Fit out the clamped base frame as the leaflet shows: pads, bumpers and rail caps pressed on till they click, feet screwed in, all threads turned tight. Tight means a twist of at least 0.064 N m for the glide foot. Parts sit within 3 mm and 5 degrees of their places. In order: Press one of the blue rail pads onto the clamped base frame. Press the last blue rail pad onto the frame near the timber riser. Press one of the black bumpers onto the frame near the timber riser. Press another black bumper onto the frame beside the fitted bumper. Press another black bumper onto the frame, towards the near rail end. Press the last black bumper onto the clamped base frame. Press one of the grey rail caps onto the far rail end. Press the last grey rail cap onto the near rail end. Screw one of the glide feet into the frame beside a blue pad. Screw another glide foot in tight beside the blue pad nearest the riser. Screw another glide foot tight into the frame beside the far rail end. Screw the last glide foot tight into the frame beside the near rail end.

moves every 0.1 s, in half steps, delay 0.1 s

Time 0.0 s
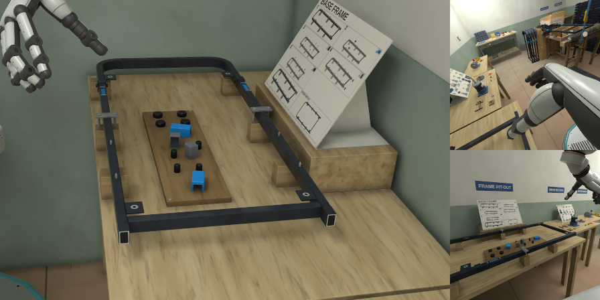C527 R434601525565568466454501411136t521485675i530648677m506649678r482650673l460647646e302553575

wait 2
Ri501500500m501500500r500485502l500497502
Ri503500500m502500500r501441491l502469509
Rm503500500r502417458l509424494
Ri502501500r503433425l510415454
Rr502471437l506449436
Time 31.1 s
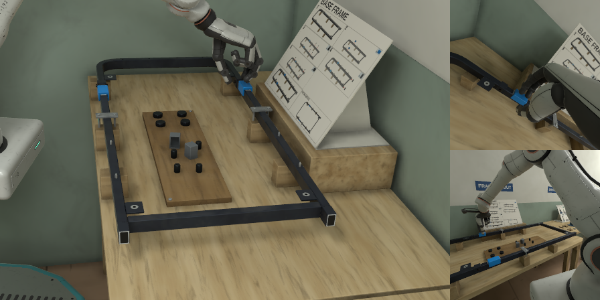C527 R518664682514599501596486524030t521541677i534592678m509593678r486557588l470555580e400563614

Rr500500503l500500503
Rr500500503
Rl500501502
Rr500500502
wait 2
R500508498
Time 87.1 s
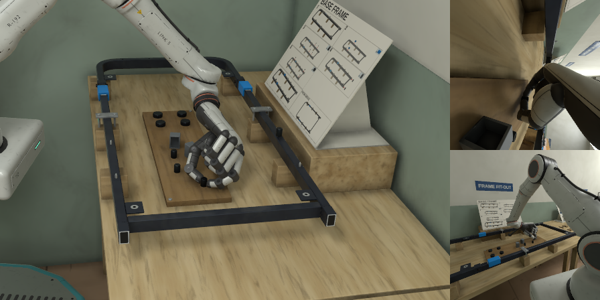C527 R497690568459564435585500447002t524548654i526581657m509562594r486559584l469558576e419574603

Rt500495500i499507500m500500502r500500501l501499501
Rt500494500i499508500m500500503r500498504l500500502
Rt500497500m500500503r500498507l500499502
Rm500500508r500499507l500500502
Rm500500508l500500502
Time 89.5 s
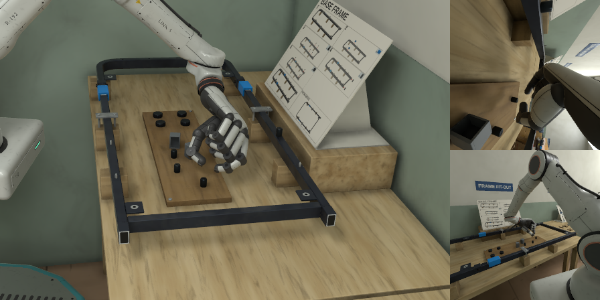C527 R499680572459564435585500447013t524542654i524591657m509562605r486557593l470555585e416572603

R498450500
R498458498
R500474498
hold
hold
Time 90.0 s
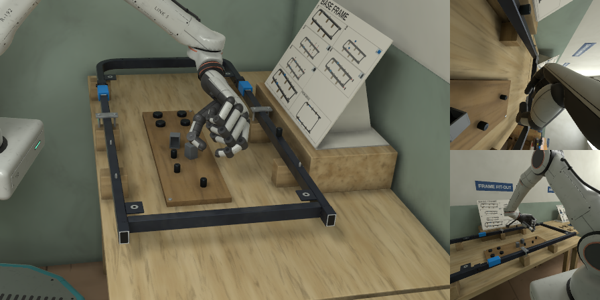C527 R499670572459565435585500447013t524542654i524591657m509562605r486557593l470555585e412567602

hold
hold
Rt501496506i499506508m499500506
Rt500481518i500524519m498502527
Rt501464522i504542520m498530558
Rt499455513i506541510m498576561
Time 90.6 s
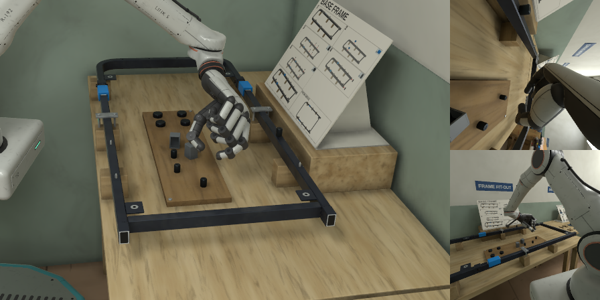C527 R499670572459564435585500447025t524535663i523602668m508561616r486557593l470555585e412568602

Rt497463502i505527500m501573538
Ri506512498m502553510
Ri505507498m502521500
hold
Ri501502500
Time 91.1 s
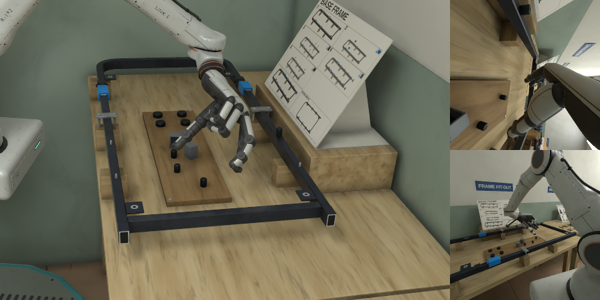C527 R499670572459564435585500447136t521485675i533647677m508647678r486557593l470555585e412568602

hold
hold
Rt500508501i500492501m500495500
Rt500514501i500486501m500490500
Rt500515501i500486501m500487501
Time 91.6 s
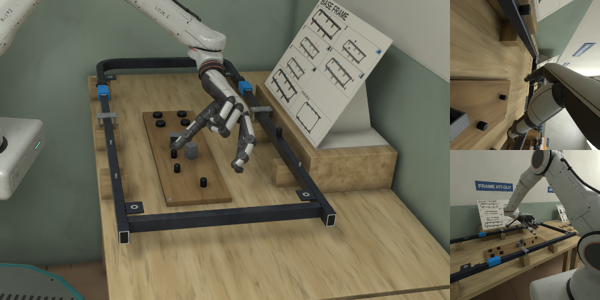C527 R499670572459564435585500447136t521487676i534646678m509647678r486557593l470555585e412568602

Rt500512500i500488500m500487500
Rt500513500i500488500m500488500
Rt500513500i500489500m500488500
Rt500513500i500488500m500488500
Rt500511500i500488500m500488500
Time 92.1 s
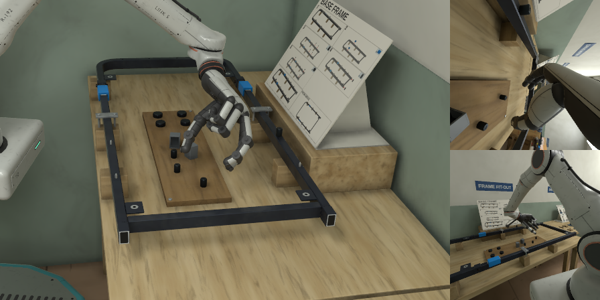C527 R499670572459564435585500447093t522510677i534624678m509627678r486557593l470555585e412568602

Rt500510500i500488500m500488500
Rt500509500i500488500m500488500
Rt500509500i500488500m500488500
Rt500509500i500487500m500488500
Rt500509500i500487500m500488500
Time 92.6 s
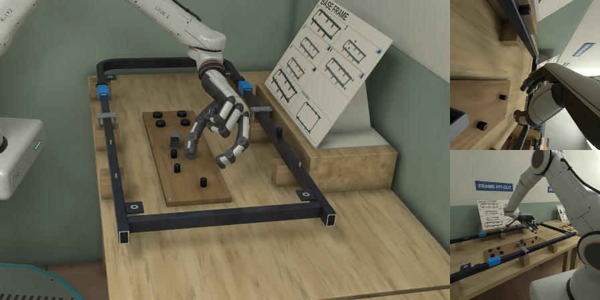C527 R499670572459564435585500447057t521527677i534604678m508606678r486557593l470555585e412568602

Rt500510500i500487500m500488500
Rt500510500i500494500m500489500
Rt500510500i500496500m500495500
Rt500500499
Rt500503499i500496499m500497499r500500499l500500499
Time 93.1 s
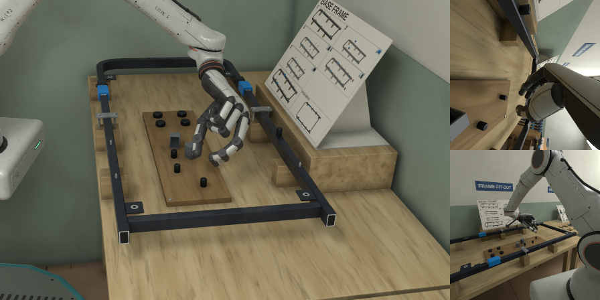C527 R499670572459564435585500447025t522542677i534588678m508589678r486557593l470555585e412568602

Rt500503500i500499500m500498500r500500501l500500501
Rt500503500i500499500m500499500r499500500l500500499
Rt500505499i499498499m500498499r500501497l500501498
Rt500501500i500501500m501500500r499500500l501500500
Rr500500501l500500501
Rm500501501
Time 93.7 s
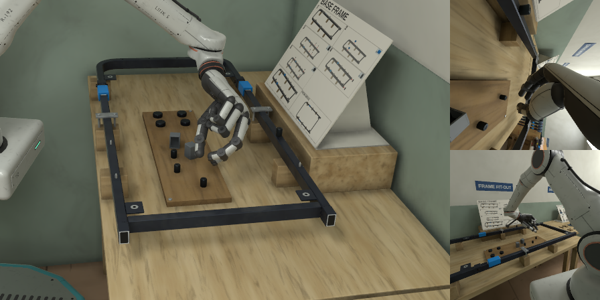C527 R499670572459564435585500447018t522546676i533586678m509587677r486557593l470556584e412568602

hold
hold
R496498498509500491500l501500500
R494496496523500482500
R489494491535500476500
R489494489542500471500
